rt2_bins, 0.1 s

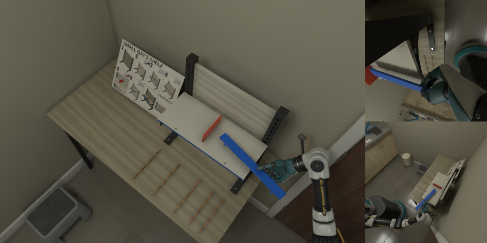R 595 -417 296, 47 88 -1, 0 -1 -100, 2, tips 15 37 123, 24 54 126, 5 54 125, -9 41 57, -21 41 52. Base. Camera 392 99 1410, 43 -29 -86, -55 -84 2

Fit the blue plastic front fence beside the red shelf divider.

0 132 131 138 119 124 125 255 128 128 128 128 128 128 128 128 128 128 128 128 128 128 128 128 128 128
